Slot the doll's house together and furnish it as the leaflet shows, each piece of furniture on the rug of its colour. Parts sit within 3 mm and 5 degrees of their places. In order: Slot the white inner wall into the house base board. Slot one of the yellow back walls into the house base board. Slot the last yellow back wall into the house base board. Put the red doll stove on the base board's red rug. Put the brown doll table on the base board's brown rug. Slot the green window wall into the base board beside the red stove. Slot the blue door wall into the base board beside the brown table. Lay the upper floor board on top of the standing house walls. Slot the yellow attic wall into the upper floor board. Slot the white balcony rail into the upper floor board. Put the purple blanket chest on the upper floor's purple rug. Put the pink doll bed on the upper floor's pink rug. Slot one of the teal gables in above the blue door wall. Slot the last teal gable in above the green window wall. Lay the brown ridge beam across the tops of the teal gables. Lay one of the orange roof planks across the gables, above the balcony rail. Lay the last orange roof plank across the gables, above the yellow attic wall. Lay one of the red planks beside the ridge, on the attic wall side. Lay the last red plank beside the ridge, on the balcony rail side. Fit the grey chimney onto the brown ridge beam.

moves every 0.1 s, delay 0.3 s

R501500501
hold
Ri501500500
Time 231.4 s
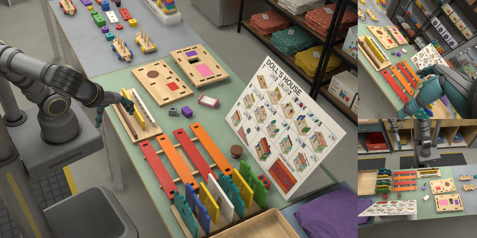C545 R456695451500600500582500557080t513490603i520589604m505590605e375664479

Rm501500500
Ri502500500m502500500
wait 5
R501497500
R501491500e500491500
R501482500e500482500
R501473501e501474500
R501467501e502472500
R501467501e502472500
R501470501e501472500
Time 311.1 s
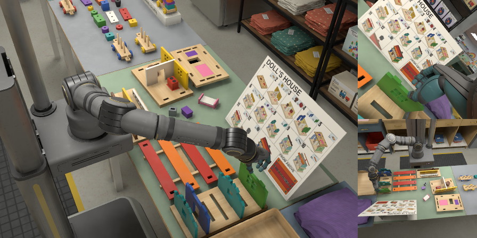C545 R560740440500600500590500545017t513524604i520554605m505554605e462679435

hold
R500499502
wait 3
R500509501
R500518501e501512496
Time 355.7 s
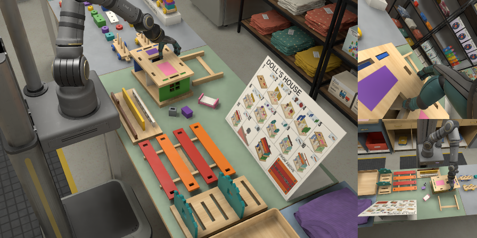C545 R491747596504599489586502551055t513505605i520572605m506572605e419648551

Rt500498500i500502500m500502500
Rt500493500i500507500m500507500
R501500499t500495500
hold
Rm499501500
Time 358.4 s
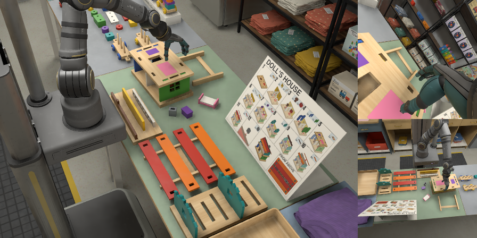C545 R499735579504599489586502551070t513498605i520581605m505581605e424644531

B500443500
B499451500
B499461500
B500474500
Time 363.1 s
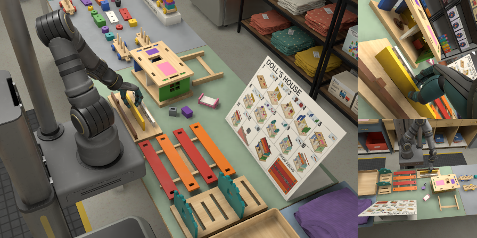C545 R457760534511597478590500544017t512524604i520554605m505554605e416648489

Rt500505500i500494500m500496500
Rt500504500i500494500m500496500
Rt500499500i500499499m500495500
Rt500504499i499497499m500500499
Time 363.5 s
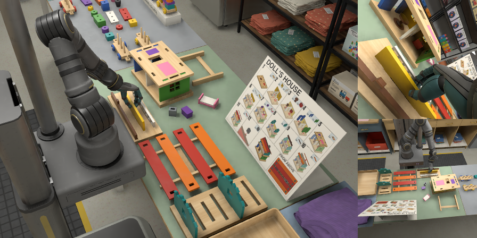C545 R457760534511597478590500544008t513529605i520549606m505550605e416648489

Rt501508497i499496498m500499499
Rm500500499
Rm500498499
hold
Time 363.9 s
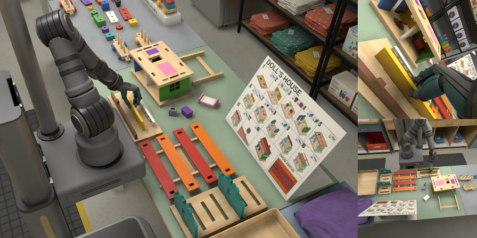C545 R457760534510597478590500544006t512528605i520547606m505547605e417648489

hold
R501491500
R501482500
R502468501
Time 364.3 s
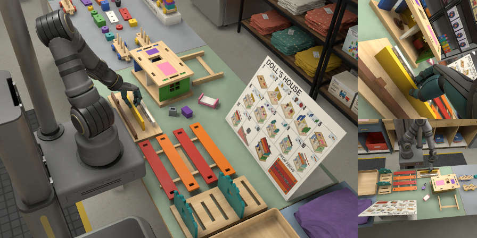C545 R457760534510597478590500544005t513530604i520548606m505548605e416648489

R504456503
R509443510
R515435518500499500500
R523436531
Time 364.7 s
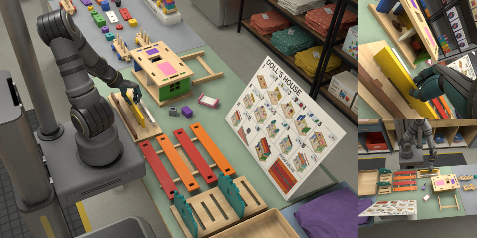C545 R457755535510597478590500544005t513530604i520547606m505548605e419645486

R531444543500499500500
R538457554500498500500
R543470561
R546482565500497500500
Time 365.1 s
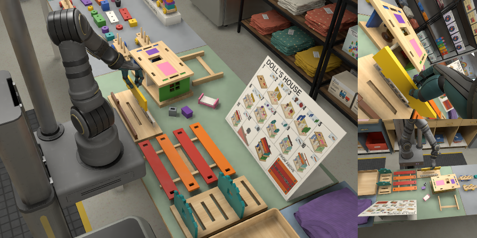C545 R461736540510597478589500545005t513530604i520547606m505548605e430638476

R547491568
R547497569500497500500
R547501569500497500500
R545504565
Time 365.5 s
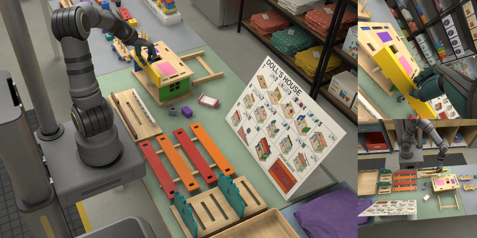C545 R473724558510597478589501546005t513530604i520547606m505548605e430642486

R541508559501497501500
R532514545
R522517530
R512515516
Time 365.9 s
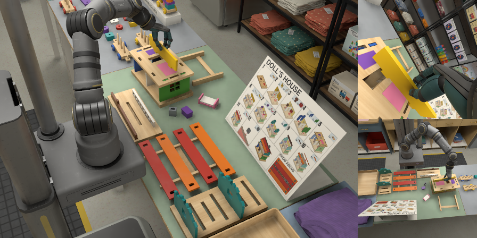C545 R489724583511597477587502549005t513530604i520547606m505548605e438659509

hold
hold
hold
hold
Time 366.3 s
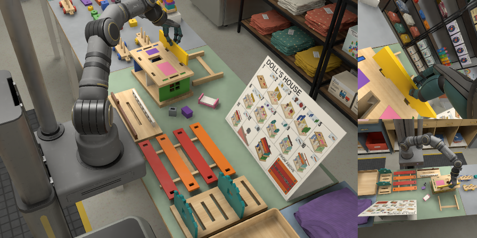C545 R496728593510597478586502550005t513530604i520547606m505548605e444669515

hold
hold
R500503499501501498500
R499506499502502496500
R499506499502502496500
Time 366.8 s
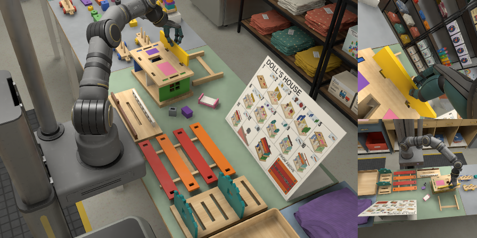C545 R497729593510597478586502550005t513530604i520547606m505548605e444669515

R500504499
hold
hold
hold
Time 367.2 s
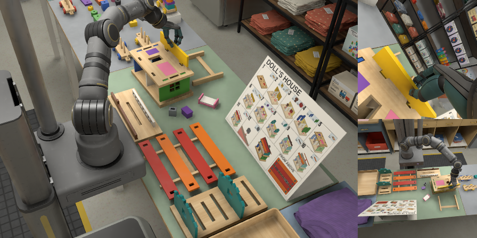C545 R496731593513597480587498549005t513530604i520547606m505548605e442669515

R501502499
R501504500
hold
hold
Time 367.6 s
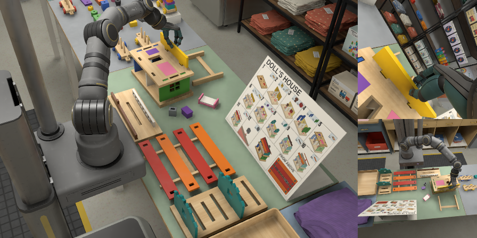C545 R496731594514597480587497549005t513530604i520547606m505548605e442669515

R500500499
hold
hold
R501499499
R501500499
